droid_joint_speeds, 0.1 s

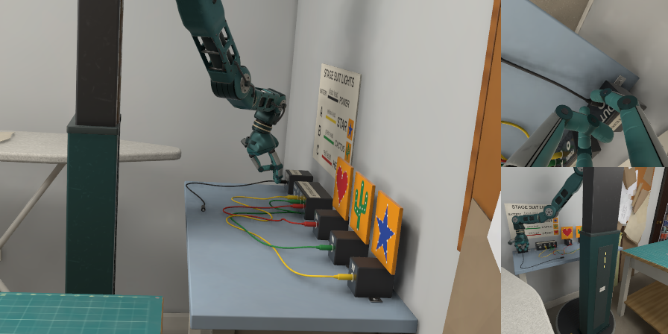R joints -51 34 49 15 -93 54, 399 370 39, 37 -2 -93, 93 -5 37, 30, tips 0 30 107, 17 10 152, -17 10 153. Torso joints 775. Base. Camera -31 -1554 491, 18 96 -21, 98 -17 7

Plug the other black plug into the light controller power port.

[-0.01, -0.36, 0.99, 0.20, -0.59, 0.54, 0.80, 0.000, 0.000, 0.000, 0.000, 0.000, 0.000, 0.000, 0.000, 0.000, 0.000, 0.000, 0.000, 0.00]
